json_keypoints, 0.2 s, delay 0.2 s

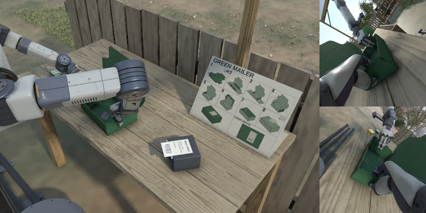R 470 -59 44, 4 8 -100, 7 99 8, 5, tips 14 37 124, 23 55 125, 6 57 124, -10 43 54, -22 42 51. L 469 184 43, 35 -29 -89, -6 94 -33, 12, tips 14 -35 123, 23 -62 125, 7 -63 125, -10 -43 58, -22 -41 52. Base. Camera 28 -958 956, 46 61 -64, 80 -61 -1
{"right": {"points": [465.2, -68.7, 163.6, 468.6, -71.6, 43.0, 470.4, -46.8, 45.0], "thumb": [13.9, 36.5, 123.7], "index": [22.8, 55.5, 124.7], "middle": [6.2, 57.5, 124.0], "ring": [-10.2, 43.4, 54.2], "little": [-22.1, 42.2, 50.9]}, "left": {"points": [426.5, 219.3, 149.8, 468.0, 199.6, 37.7, 469.8, 169.1, 48.5], "thumb": [14.5, -34.8, 122.6], "index": [23.2, -61.8, 124.9], "middle": [6.9, -62.7, 125.3], "ring": [-9.9, -42.9, 57.9], "little": [-21.8, -41.4, 51.9]}, "base": [0.0, 0.0, 0.000]}

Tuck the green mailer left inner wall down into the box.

{"right": {"points": [467.3, -72.2, 145.7, 467.1, -73.9, 25.2, 468.8, -53.5, 26.7], "thumb": [16.4, 48.1, 120.2], "index": [21.9, 50.4, 122.9], "middle": [5.9, 53.6, 122.6], "ring": [-10.4, 43.1, 55.5], "little": [-21.5, 42.2, 51.1]}, "left": {"points": [431.2, 206.7, 149.2, 471.4, 195.4, 36.2, 472.6, 175.3, 40.5], "thumb": [21.8, -69.3, 104.5], "index": [20.7, -41.6, 116.0], "middle": [5.3, -42.5, 113.6], "ring": [-10.0, -43.0, 56.3], "little": [-21.5, -41.7, 51.7]}}
